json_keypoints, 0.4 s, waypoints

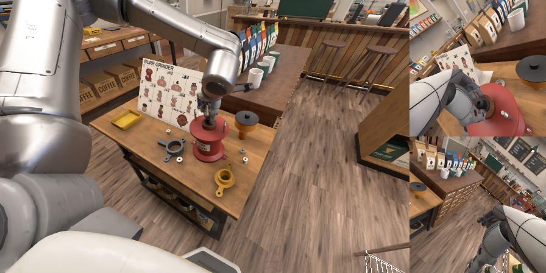R 406 -389 444, 0 0 -100, 100 0 0, 104, tips 9 -10 133, 25 112 135, 7 113 135, -11 113 131. L 541 202 197, -1 1 -100, -76 -66 0, 30, tips 15 -28 134, 26 -73 136, 7 -74 135, -11 -43 71. Base. Head 25 45. Camera 127 32 547, 64 30 -71, 42 -91 0
{"right": {"points": [406.2, -390.0, 563.7, 344.0, -389.6, 443.9, 467.7, -389.4, 443.6], "thumb": [8.8, -10.0, 133.1], "index": [24.9, 112.2, 134.9], "middle": [6.5, 112.7, 135.3], "ring": [-11.4, 113.1, 131.3]}, "left": {"points": [542.6, 201.5, 316.5, 522.6, 185.8, 196.6, 560.3, 218.5, 196.4], "thumb": [14.8, -27.5, 134.0], "index": [25.7, -73.5, 135.8], "middle": [6.6, -73.9, 135.1], "ring": [-10.9, -43.1, 70.9]}, "base": [0.0, 0.0, 0.000], "head": [0.433, 0.791]}

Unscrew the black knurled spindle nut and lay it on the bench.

{"right": {"points": [406.2, -388.7, 564.0, 344.1, -388.4, 444.2, 467.8, -388.3, 443.9]}, "left": {"points": [540.4, 203.6, 316.3, 515.2, 209.0, 196.5, 564.2, 199.0, 196.2], "thumb": [14.8, -27.4, 134.7], "index": [25.7, -73.4, 135.8], "middle": [6.6, -74.3, 134.8], "ring": [-10.9, -43.1, 71.0]}, "base": [0.0, 0.2, 0.000]}
